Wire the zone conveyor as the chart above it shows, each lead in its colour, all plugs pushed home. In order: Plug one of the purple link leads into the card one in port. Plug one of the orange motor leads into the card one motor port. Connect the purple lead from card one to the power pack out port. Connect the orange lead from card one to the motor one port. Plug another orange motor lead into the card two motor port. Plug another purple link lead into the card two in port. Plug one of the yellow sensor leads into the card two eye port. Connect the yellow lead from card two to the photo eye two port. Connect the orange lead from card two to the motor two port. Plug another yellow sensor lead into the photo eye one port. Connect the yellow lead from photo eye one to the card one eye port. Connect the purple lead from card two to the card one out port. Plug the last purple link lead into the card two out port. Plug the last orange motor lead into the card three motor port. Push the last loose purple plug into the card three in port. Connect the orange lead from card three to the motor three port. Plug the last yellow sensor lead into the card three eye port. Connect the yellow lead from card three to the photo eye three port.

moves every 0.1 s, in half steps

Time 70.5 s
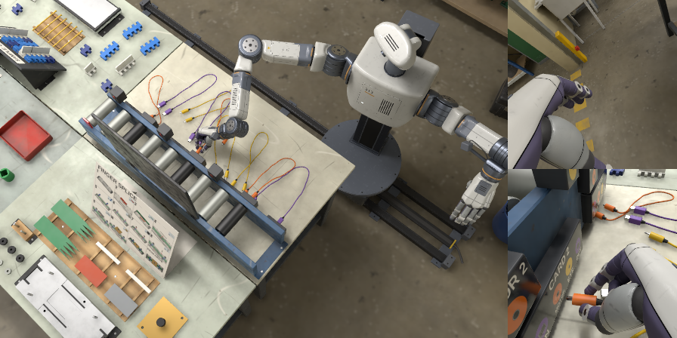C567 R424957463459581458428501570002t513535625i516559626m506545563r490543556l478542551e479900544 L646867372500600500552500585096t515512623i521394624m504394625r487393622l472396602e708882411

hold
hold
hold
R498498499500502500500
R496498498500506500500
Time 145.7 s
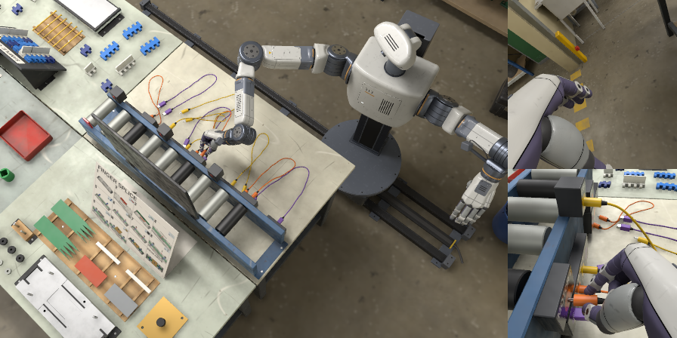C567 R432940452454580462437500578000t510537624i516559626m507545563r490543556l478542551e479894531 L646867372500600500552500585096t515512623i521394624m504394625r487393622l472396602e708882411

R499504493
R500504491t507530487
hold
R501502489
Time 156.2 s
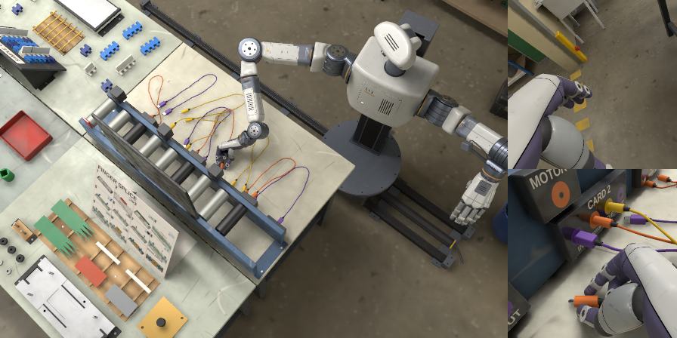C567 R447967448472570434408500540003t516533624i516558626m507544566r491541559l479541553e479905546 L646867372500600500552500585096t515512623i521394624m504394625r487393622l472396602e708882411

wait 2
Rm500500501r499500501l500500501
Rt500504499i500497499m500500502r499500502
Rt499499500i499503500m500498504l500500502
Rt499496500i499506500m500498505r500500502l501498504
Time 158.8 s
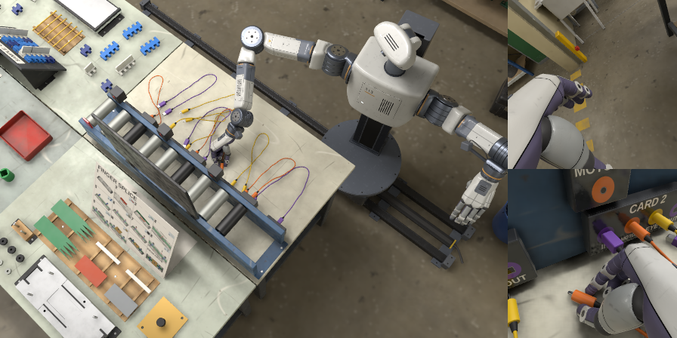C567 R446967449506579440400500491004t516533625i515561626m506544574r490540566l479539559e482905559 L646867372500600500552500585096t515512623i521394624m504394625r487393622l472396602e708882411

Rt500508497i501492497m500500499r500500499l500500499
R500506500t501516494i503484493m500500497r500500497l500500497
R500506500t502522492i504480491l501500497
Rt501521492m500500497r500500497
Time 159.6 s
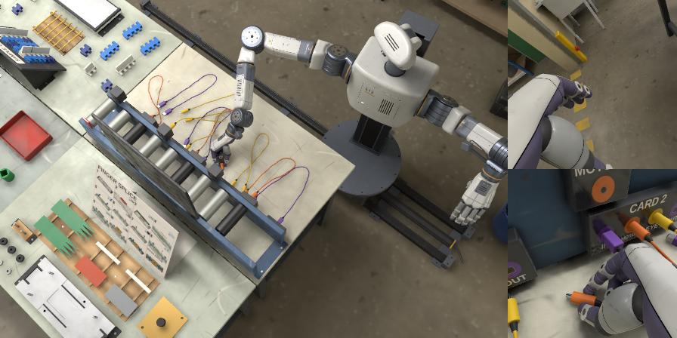C567 R446968449506579440400500491001t515535624i518558625m506544569r490540561l479540555e482905559 L646867372500600500552500585096t515512623i521394624m504394625r487393622l472396602e708882411

R500470500500502500500t503520493m500500497r500501497l500500498
R498448504500510500500
R494434508500520500500t505520492m500500497r500501498l500501498
R490442511502528501500
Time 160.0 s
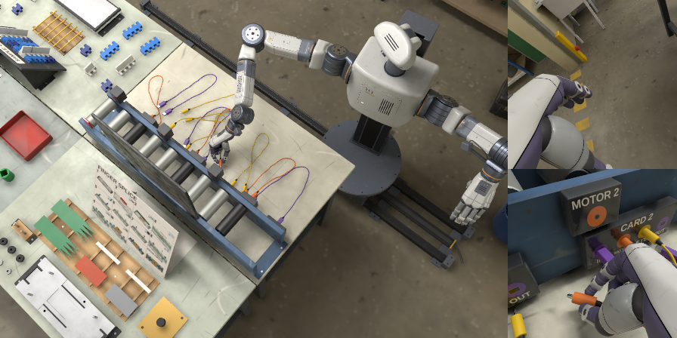C567 R445957450501579439400500498001t514535624i516558625m506544565r490541557l479540552e482904561 L646867372500600500552500585096t515512623i521394624m504394625r487393622l472396602e708882411

R490460513503534499500
R489470515501538498500m500501499r500501499l500501499
R489472515500540500500
R487472514502538501500
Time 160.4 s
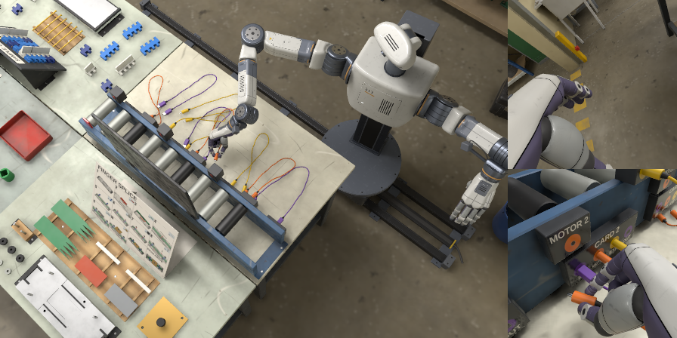C567 R442950454485580442403501525002t516535624i516558625m507545563r490542556l478542551e481902558 L646867372500600500552500585096t515512623i521394624m504394625r487393622l472396602e708882411

R488472512502538501500t503520493r499502500
R487472514500538500500
R488472512501538498500
R484474506503536499500
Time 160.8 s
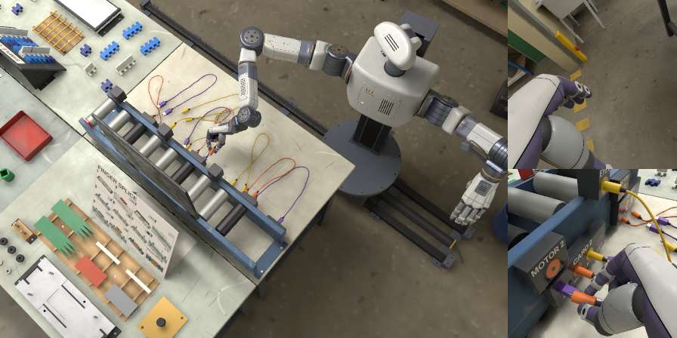C567 R439944457470580448414501551002t516535624i516558625m507545563r490543556l478542551e480899551 L646867372500600500552500585096t515512623i521394624m504394625r487393622l472396602e708882411

R478476499502532501500
R477486487502520501500
R480494482500508500500
R489500486500502500500
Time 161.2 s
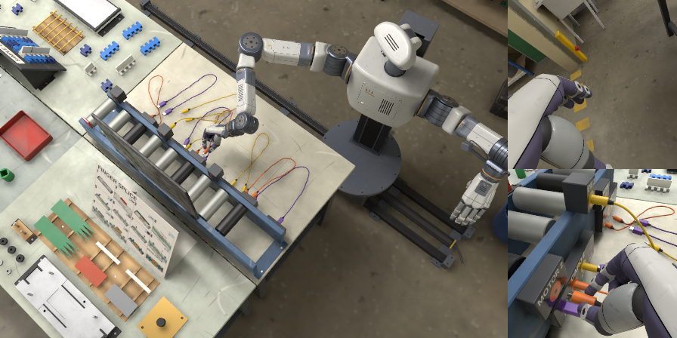C567 R434940455462581454423500564002t516535624i516558625m507545563r490543556l478542551e479897543 L646867372500600500552500585096t515512623i521394624m504394625r487393622l472396602e708882411

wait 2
R500500500
hold
R498500499500498500500
R496500498500496500500
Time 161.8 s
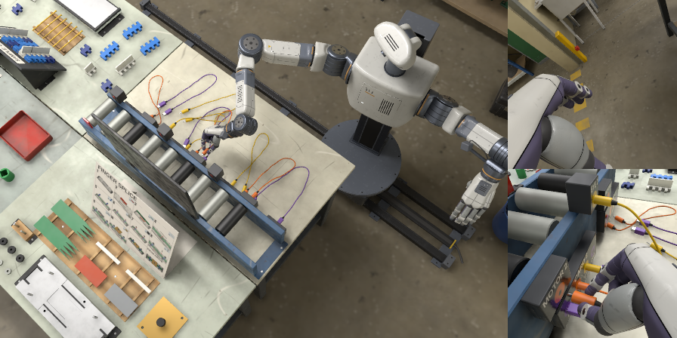C567 R434940454462581454423500564002t516535624i516558625m507545563r490543556l478542551e479897542 L646867372500600500552500585096t515512623i521394624m504394625r487393622l472396602e708882411

R495500496500494500500
R495498496500494500500
R494498493
R493500492
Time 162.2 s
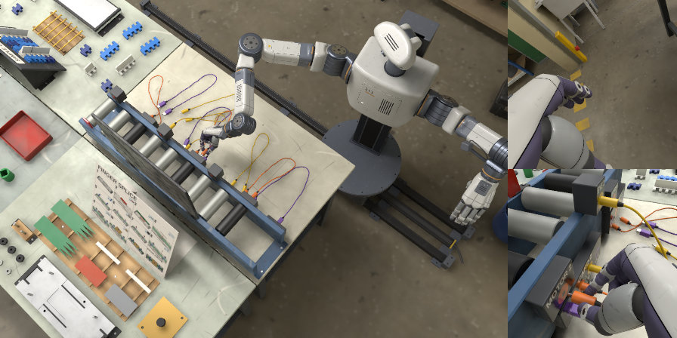C567 R433940453464581453421500561002t516535624i516558625m507545563r490543556l478542551e479897542 L646867372500600500552500585096t515512623i521394624m504394625r487393622l472396602e708882411

R493502490500502500500e501488485
R493500490e501490489
Rt500511496i502490496r500500499
Rt500513495i502488495
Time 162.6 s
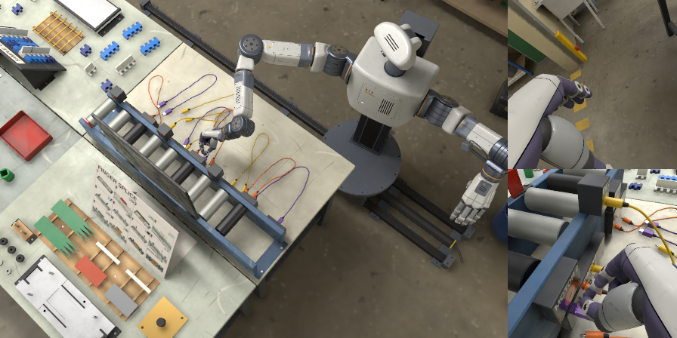C567 R432940452464581453421500562000t517542622i517551623m507545563r490543556l478542551e479896540 L646867372500600500552500585096t515512623i521394624m504394625r487393622l472396602e708882411

Rt498498502i499503502m499498511r501497510l501497509
Rt499499502i499502502
Rt500500502i500500502
Rt500493501i499505501m500500502
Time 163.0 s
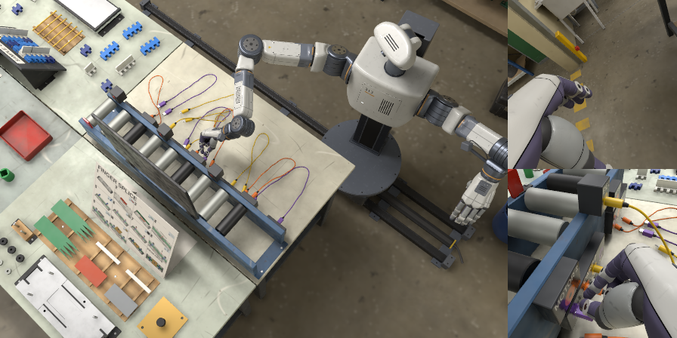C567 R432940452463581453421500562000t515540624i516554626m506543573r491540566l479539559e479896540 L646867372500600500552500585096t515512623i521394624m504394625r487393622l472396602e708882411

Rt500485500i499514500m500500501
R502502501i499514500
R512504503499502502500
R528510506496506503500
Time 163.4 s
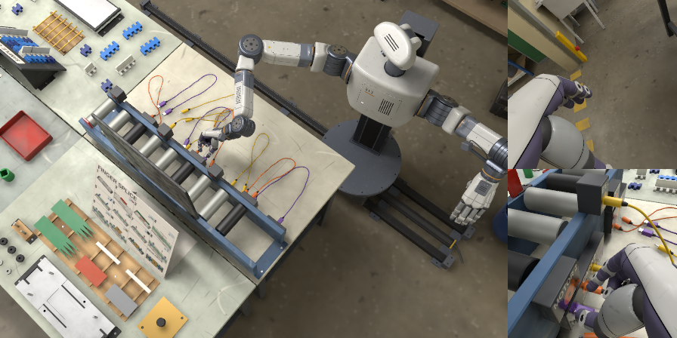C567 R432941452463580454422500562014t515526625i515567626m506543574r491540566l479539559e479896540 L646867372500600500552500585096t515512623i521394624m504394625r487393622l472396602e708882411

R549524510493514506500
R560542513492522507500i500500499
R554570512490526511500
R536586513490528513500
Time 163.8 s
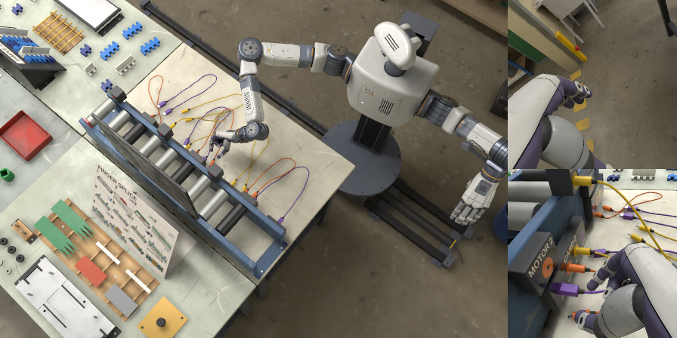C567 R443949454452575455431500573015t515525624i516568625m506543574r491540566l479539559e478899537 L646867372500600500552500585096t515512623i521394624m504394625r487393622l472396602e708882411

R511586514491524509500
R493572514493518506500
R477550511496510503500
R467532504
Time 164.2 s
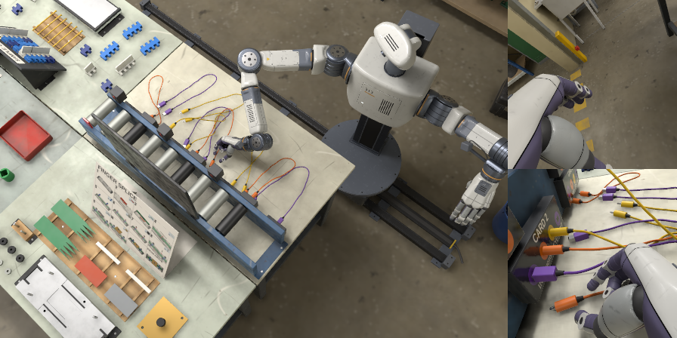C567 R443964457442570458442500581015t515525624i516568625m506543574r491540566l479539559e478905532 L646867372500600500552500585096t515512623i521394624m504394625r487393622l472396602e708882411

R470520488
R480512473e502498468
R488504464500498500500
R494500466500494500500
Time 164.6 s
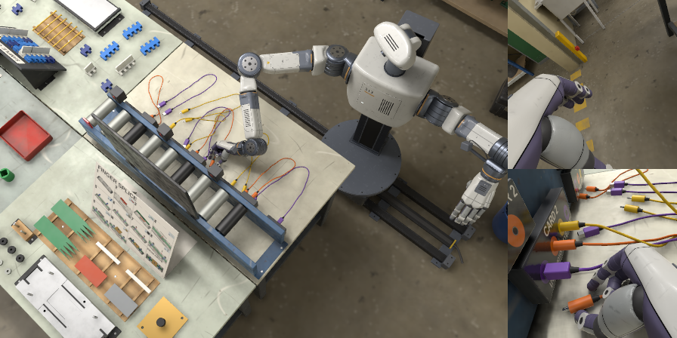C567 R437967452442570458442500581015t515525624i516568625m506543574r491540566l479539559e478905527 L646867372500600500552500585096t515512623i521394624m504394625r487393622l472396602e708882411

R506500478504484497500
R517500488504472495500
R523500493504466495500
R525500494504464495500
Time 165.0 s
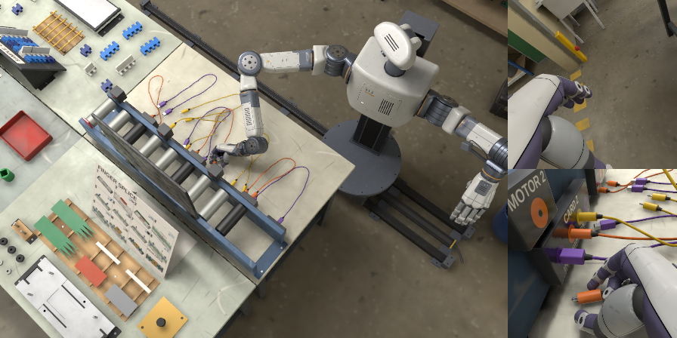C567 R440968449450572452431500572015t516525624i516568625m506543574r491540566l479539559e478904530 L646867372500600500552500585096t515512623i521394624m504394625r487393622l472396602e708882411

R520500494504462495500t499500500
R515500496506462496500
R512500499506462496500
R511500501505462498500
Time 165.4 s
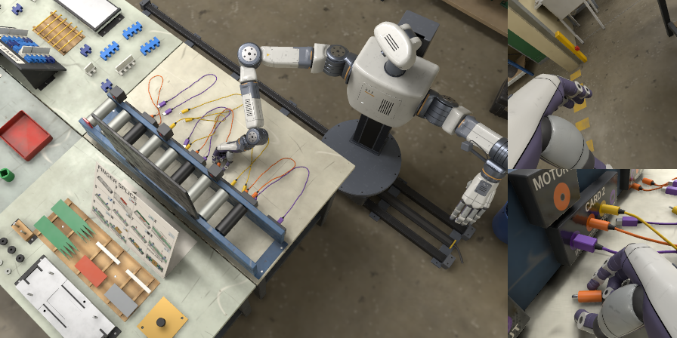C567 R445968447469576443412500547015t516526624i516568625m506543574r491540566l479539559e478904540 L646867372500600500552500585096t515512623i521394624m504394625r487393622l472396602e708882411

R511500501505462498500t498499500
R510502498505462498500
R509502500505464498500t498499500
R509502500504468497500
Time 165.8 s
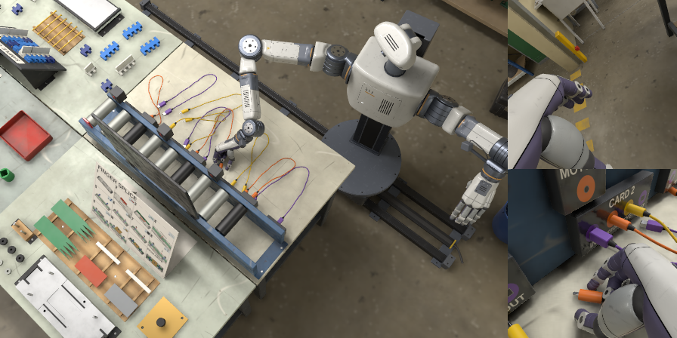C567 R447968447484578440403499525014t516526624i516568625m506543574r491540566l479539559e479904549 L646867372500600500552500585096t515512623i521394624m504394625r487393622l472396602e708882411

R507502499504476497500t497498500
R503502499503484499500
R500502500500492500500
R500502500
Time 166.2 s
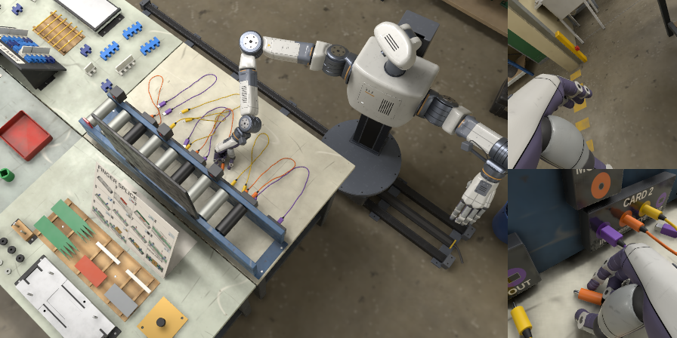C567 R449968447495579440400500508014t516526624i516568625m506543574r491540566l479539559e480905553 L646867372500600500552500585096t515512623i521394624m504394625r487393622l472396602e708882411

Rt497498500
Rt497497500
R499502502500498500500t498503500i499497500
R496500509500486500500t499503500
